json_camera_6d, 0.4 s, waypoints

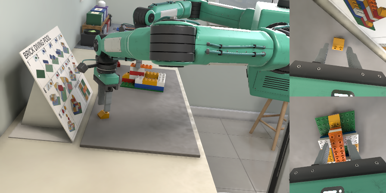R -26 -145 1501, -11 93 36, 10 -35 93, 46. L -140 28 1162, -10 92 37, -47 -37 80, 46. Base. Camera 523, 10 -93 -37
{"right": {"position": [-0.026, -0.145, 1.501], "rotation": [-0.989, -0.137, 0.054, 0.100, -0.353, 0.930], "gripper": 0.046}, "left": {"position": [-0.140, 0.028, 1.162], "rotation": [-0.878, 0.090, -0.470, -0.467, -0.371, 0.802], "gripper": 0.046}, "base": [0.000, 0.000, 0.000]}

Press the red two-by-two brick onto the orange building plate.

{"right": {"position": [-0.031, -0.186, 1.506], "rotation": [-0.992, -0.127, 0.027, 0.071, -0.357, 0.931], "gripper": 0.046}, "left": {"position": [-0.140, 0.028, 1.162], "rotation": [-0.878, 0.090, -0.470, -0.467, -0.371, 0.803], "gripper": 0.046}, "base": [0.000, 0.000, 0.000]}
